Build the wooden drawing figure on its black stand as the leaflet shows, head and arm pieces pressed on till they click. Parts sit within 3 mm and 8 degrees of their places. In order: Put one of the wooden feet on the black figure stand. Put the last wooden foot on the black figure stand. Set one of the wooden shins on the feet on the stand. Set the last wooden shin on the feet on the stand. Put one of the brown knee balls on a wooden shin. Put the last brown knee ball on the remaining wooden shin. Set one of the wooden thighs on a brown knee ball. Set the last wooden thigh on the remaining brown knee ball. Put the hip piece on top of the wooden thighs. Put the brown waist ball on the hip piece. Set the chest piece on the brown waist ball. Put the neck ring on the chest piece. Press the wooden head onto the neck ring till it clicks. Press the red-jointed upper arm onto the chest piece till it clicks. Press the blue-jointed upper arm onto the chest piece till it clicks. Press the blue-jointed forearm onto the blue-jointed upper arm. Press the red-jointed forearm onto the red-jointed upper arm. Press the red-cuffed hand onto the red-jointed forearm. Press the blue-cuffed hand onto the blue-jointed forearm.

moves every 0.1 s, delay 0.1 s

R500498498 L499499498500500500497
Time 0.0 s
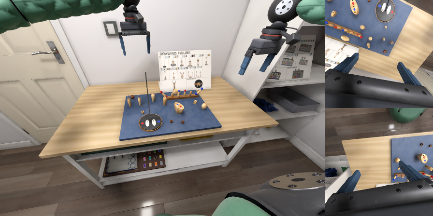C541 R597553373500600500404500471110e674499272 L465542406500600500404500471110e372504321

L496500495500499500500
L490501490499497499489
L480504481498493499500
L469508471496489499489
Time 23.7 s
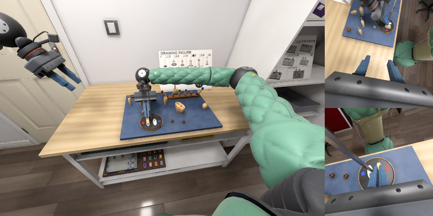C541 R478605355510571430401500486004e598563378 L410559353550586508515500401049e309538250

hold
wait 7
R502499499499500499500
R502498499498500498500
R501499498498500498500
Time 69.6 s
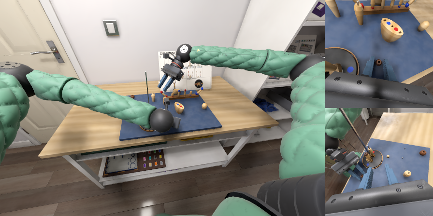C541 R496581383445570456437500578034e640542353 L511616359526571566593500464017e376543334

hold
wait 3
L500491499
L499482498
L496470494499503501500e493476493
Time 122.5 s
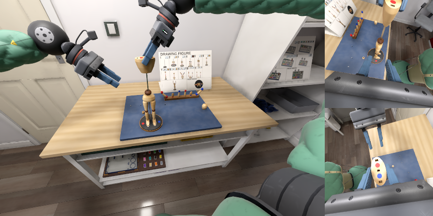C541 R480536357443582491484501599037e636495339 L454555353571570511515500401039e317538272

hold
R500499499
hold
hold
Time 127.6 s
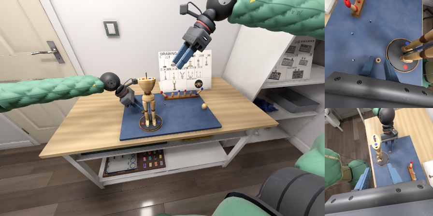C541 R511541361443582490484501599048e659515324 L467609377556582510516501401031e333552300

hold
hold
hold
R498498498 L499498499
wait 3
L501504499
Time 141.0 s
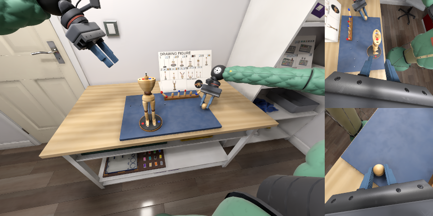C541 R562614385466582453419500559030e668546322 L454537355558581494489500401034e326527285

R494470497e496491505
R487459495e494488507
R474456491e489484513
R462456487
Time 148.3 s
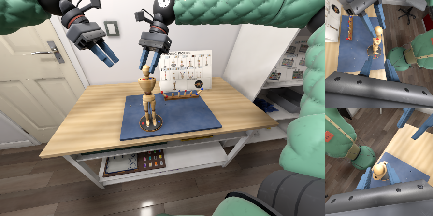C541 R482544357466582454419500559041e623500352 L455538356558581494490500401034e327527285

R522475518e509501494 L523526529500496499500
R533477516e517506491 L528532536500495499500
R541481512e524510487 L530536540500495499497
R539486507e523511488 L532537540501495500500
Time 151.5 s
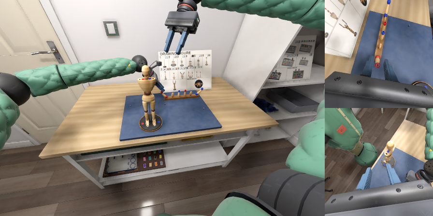C541 R506531366466582454419500559041e639504341 L500599411560579509515500401028e366550329

L507523500
L506519500
L504513499
L503509498
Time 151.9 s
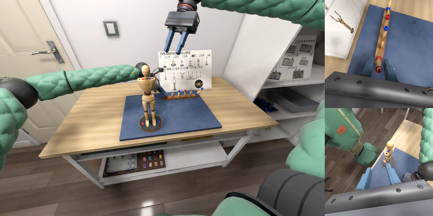C541 R506531366466582454419500559041e639504341 L502609412560579510515500401028e369555330

hold
hold
L499498499500500499472
hold
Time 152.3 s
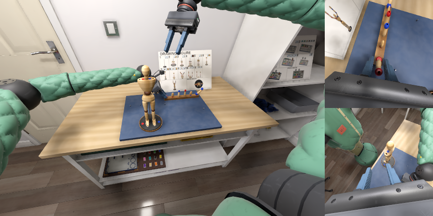C541 R506531366466582454419500559041e639504341 L503612412560579510515500401028e369556331

L499499499500500500500
hold
hold
hold
L500492499
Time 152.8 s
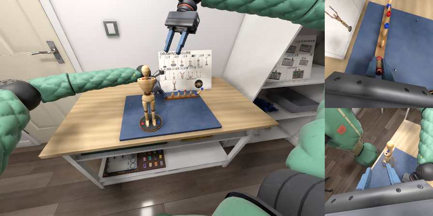C541 R506531366466582454419500559041e639504341 L503612412560579509515500401014e369557331

L499483499
L498469497
L495459492
L488454481e487478491
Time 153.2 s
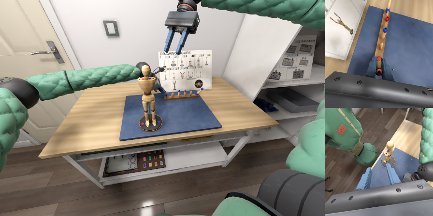C541 R506531366466582454419500559041e639504340 L503605412560579509515500401014e369554330

L480455471500500501500e478475484
L474456465e474478480
L473459462e473483478
L473459461499500501500e473482476
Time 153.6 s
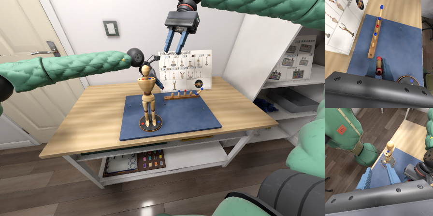C541 R506530366466582454419500559041e639504341 L495586401560580510516501401014e359541323

L473459462e474483475
L473459462e475485474
L473459461
L474459461499500501500
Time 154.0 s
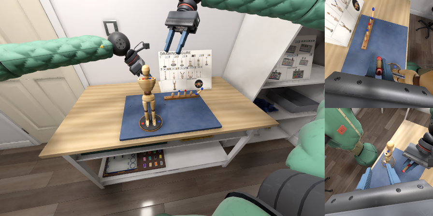C541 R506530366466582454419500559041e639504341 L484568385559580510516501401014e346532310

L474459460
L477461460
L479461460499501501500e482484472
L485467463e487487478
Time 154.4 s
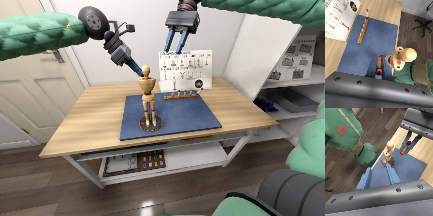C541 R506530366466582454419500559041e639504341 L473551368558581510517500401014e335525297

L492475468500500501500e491492484
L503492480e498497496
R499499499 L511507492
L512511499
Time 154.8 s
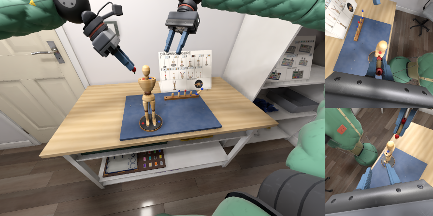C541 R506530367466582454419500559041e639504341 L470542356557582510517501401014e331519289

L509507500
L504502499
hold
hold
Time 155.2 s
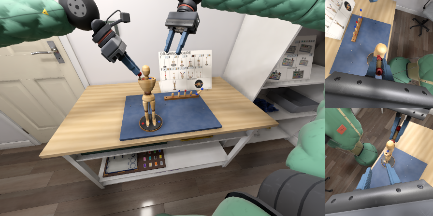C541 R506531366466582454419500559041e639504341 L474546356557582510516500401014e333519292

hold
hold
hold
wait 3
L499499499499501500500
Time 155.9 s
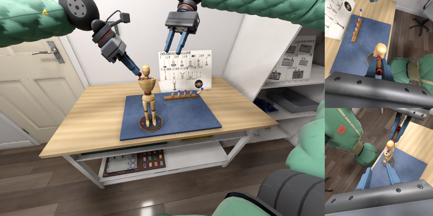C541 R506531366466582454419500559041e639504341 L474546356557582510516500401014e333519292

L499500500
L500501500
L500501499
L499502498
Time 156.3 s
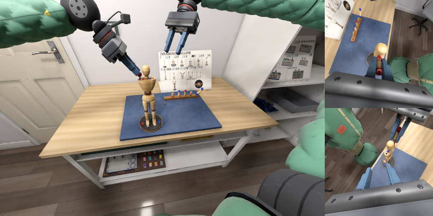C541 R506531366466582454419500559041e639504341 L474546356557582508515499401014e333520293

L499502498
L499502499
L499503499
L500503499
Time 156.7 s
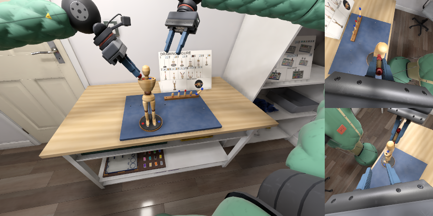C541 R506531366466582454419500559041e639504341 L474548356557582508515499401014e333521293

hold
L499500498
L499499498
hold
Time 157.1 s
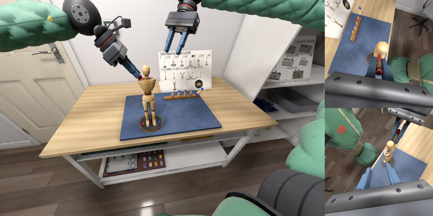C541 R506531366466582454419500559041e639504341 L474549356557582508516499401014e333521293

hold
L499502499
L499505499501499500500
L500506499
L500508499
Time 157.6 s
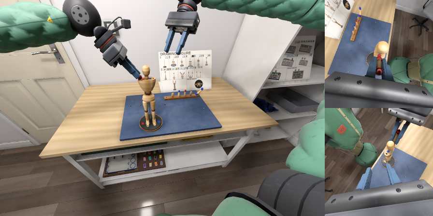C541 R506531366466582454419500559041e639504341 L474549356557581509516500401014e332522292

hold
hold
L501503499
L500500499
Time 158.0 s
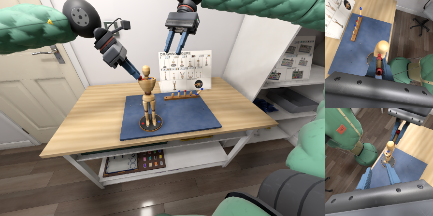C541 R506531367466582454419500559041e639504342 L474550356557581510516500401014e332522293

L500499499
L500499499500500500500
hold
hold
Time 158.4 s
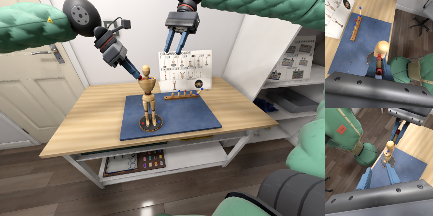C541 R506531367466582454419500559041e639504341 L474550356557582509516500401014e333522293

hold
L500499499500500500511
hold
hold
L500498498
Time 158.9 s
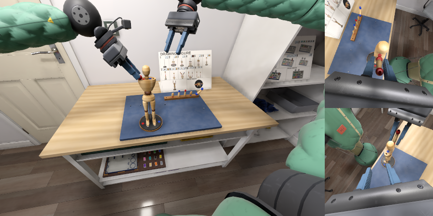C541 R506531366466582454419500559041e639504341 L474550356557582509516500401025e333522293

hold
hold
hold
R504503503500502500500 L494496498
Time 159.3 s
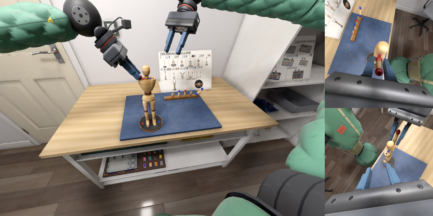C541 R506531366466582454419500559041e639504341 L474549356557582509516500401025e333522293

R510509508500504500500 L487493497
R520517517500507500500 L478488495e489502485
R528524524500510500497 L471484494
R534530529500513501500e523525489 L466481493
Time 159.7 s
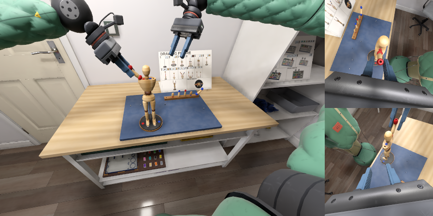C541 R513537372462582456424500565041e643508339 L467546355557582509516500401025e330522288

R538534533500514501500e524527487 L465481493500500500507
R538534534500514500497e521526488 L470482493
R538536535500515500496e519525488 L474484495500500500509
R539535535500515500500e517524488 L482488497
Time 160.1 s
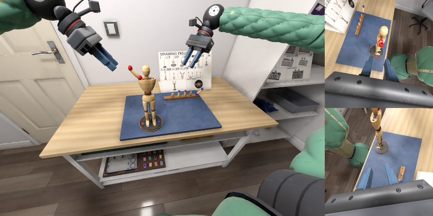C541 R529552387453581465440500580034e655520333 L454539353557582509516500401034e323523278

R540535535500514500500e515523489 L489493498
R540536535500514500500e513521490 L495496498
R539534535500514501497e511519491
R539534534500515501500e509517492
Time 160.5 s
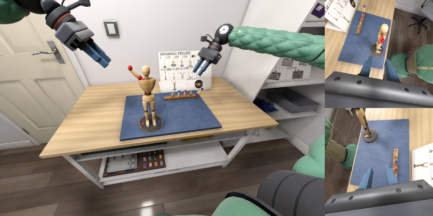C541 R546568403446580475458500591031e663531326 L450536352557582509516500401034e321523274

R539535534500515500500
R536535533500514500500
R530535529501512500500
R516531519501508500500
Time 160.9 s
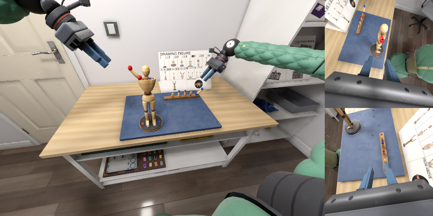C541 R563584418440579486478501598031e667539321 L449536352557582509516500401034e320523274

R503529510501505500500
R495520502e494499509
R494511499
R496503498
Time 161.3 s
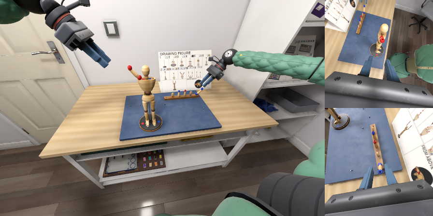C541 R565596422440579490484500599031e668541321 L449536352557582509516500401034e320523274

R499500498
hold
hold
hold
hold
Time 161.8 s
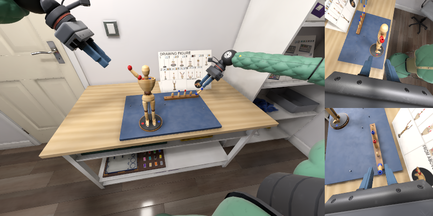C541 R564596422440579491484500599031e667541322 L450536352557582509516500401034e320523274

hold
R498503499
R496510498
R494518498
R492523498
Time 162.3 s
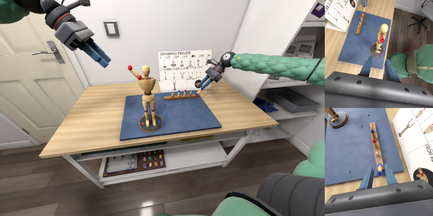C541 R563600422440579491484500599031e667542322 L450536352557582509516500401034e320523274

R492523497
R493519497
R495512498
R496507498e495504508
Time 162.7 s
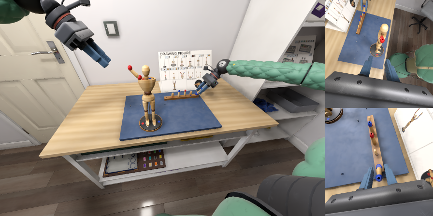C541 R560610421440579491484500599031e666543324 L450536352557582509516500401034e321523274

R498502498e496506507
Re496502506
hold
R499498499500500500469
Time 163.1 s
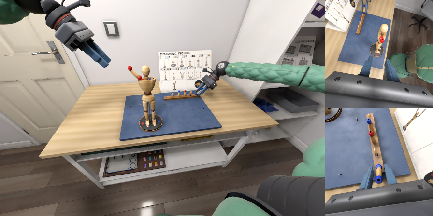C541 R560611421440579491484500599031e666545325 L450536352557582509516500401034e320523274

hold
hold
hold
hold
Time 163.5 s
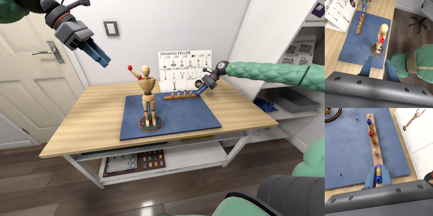C541 R560611421440579490484500599015e666545325 L450536352557582509516500401034e321523274

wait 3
R500491499
R499482499
R497468496
R492457491
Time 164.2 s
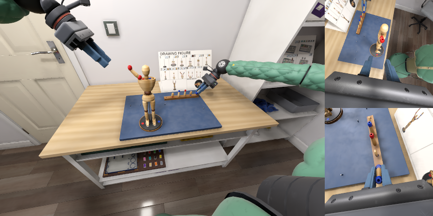C541 R560608421440579490484500599015e666544324 L450536352557582509516500401034e321523274

R481455481
R470459471e498489501
R464461465500500499500e497486502
R463462463
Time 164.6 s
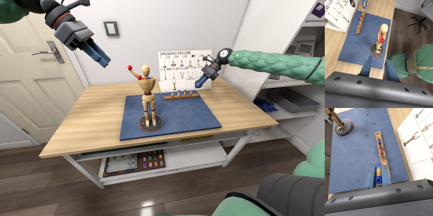C541 R552591414440579491484500599015e667541322 L449536352557582509516500401034e320523274

R463464463
R462464463500500500500
R463464464500500499500e490482510
R462463463e487477512
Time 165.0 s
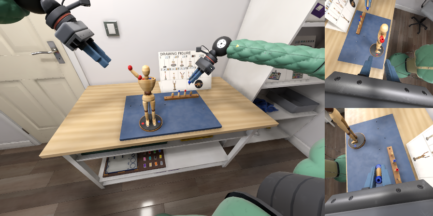C541 R536575398441580491485499599015e666537323 L450536352557582509516500401034e321523274

R462464463
R462463462500500500500
R463464463
R463464464500500499500e480471515
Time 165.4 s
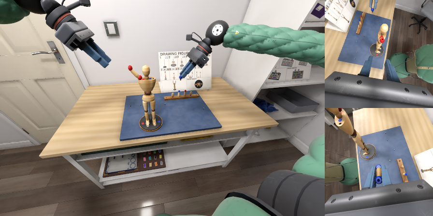C541 R520560382442581492485500599015e662528327 L450536352557582509516500401034e321523274

R462464463e477467515
R462466464e476467514
R464473468e475471514
R467482473500500500500e475475515
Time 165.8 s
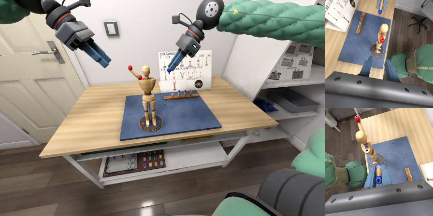C541 R504545367443582492485500599015e654514331 L450536352557582509516500401034e321523274

R473497482e478484515
R479507490e481490514
R485510495
R491507497
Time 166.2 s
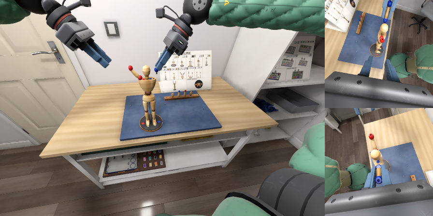C541 R492543359443582492485500599015e646506336 L450536352557582509516500401034e321523274

R496503498
hold
hold
R500499499
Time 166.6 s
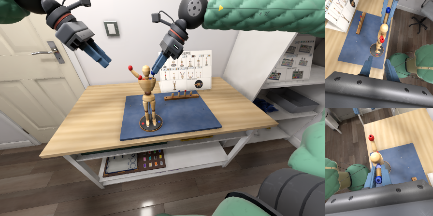C541 R489546359443582492485500599015e644506338 L450536352557582509516500401034e321523274

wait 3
R500499498500500499500
R500499497500499499500
R500500497
R500501498
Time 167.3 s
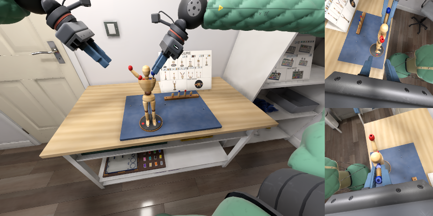C541 R489546358444582491485500599015e644505338 L450536352557582509516500401034e321523274

R500502499
R500502499
R500502499
R500502499
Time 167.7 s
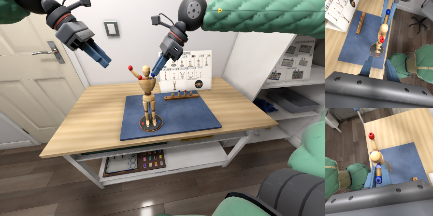C541 R489547358444582491484500599015e644506338 L450536352557582509516500401034e321523274

R500502499
R500502499
R500502498
hold
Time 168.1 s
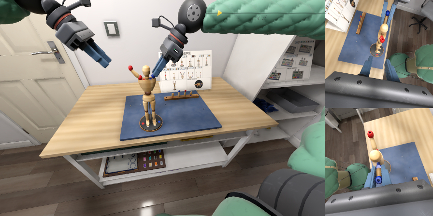C541 R489549358444582491484500599015e644507338 L450536352557582509516500401034e321523274

R499499499
hold
hold
R500502498
R500505498501500500500
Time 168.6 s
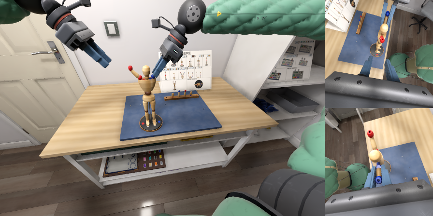C541 R489549358444582491484500599015e644507339 L450536352557582509516500401034e321523274

R500506499
R500508499
R499508499500500498500
hold
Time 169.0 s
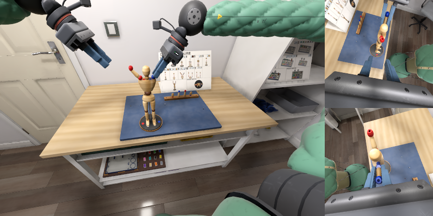C541 R490550359443581492485499599015e644508339 L450536352557582509516500401034e321523275

R498503499
R498500498
R498499498
hold
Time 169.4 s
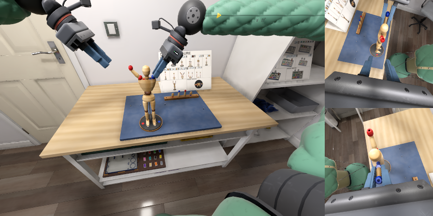C541 R489550359444582492484499599015e644507339 L450536353557582509516500401034e321523275

hold
R499499498
R499499498500500500511
hold
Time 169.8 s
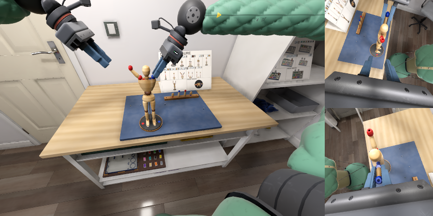C541 R489550358444583492485499599015e644507339 L450536352557582509516500401034e321523274

hold
R499499499500500501500
hold
hold
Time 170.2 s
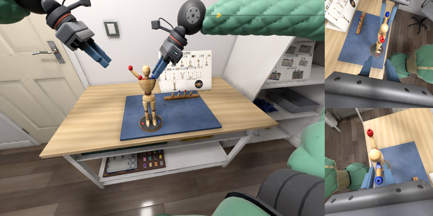C541 R489550358444582492485499599026e644507339 L450536352557582509516500401034e321523274

hold
R506495499e502500498
R514491500
R525486503
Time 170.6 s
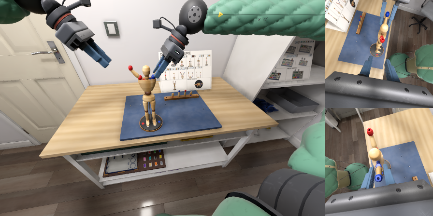C541 R491549359444582492485500599026e645507338 L450536352557582509516500401034e321523274

R534485507
R538496519500498500500e520521487
R536511531500496500500e515524493
R528525539500495499500e507523502
